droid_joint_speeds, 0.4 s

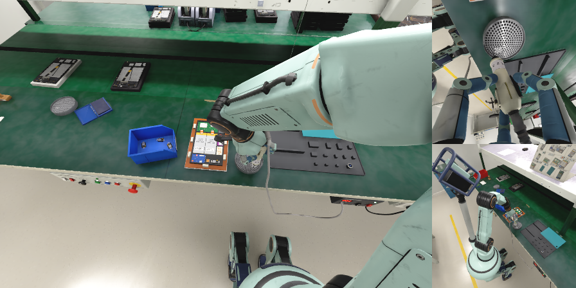R joints -34 8 122 -41 55 100, 347 104 131, 17 -43 -89, 76 -52 39, 34, tips 0 -21 145, 22 14 146, -24 15 146. Torso joints 160. Base. Head 5 58. Camera 50 216 636, 53 5 -85, 9 -100 0

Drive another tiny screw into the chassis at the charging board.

[0.00, 0.00, 0.00, 0.00, 0.00, 0.00, 0.87, 0.003, -0.002, 0.002, 0.000, 0.000, 0.000, -0.002, 0.000, 0.002, 0.000, 0.000, 0.000, 0.000, 0.00, 0.00]
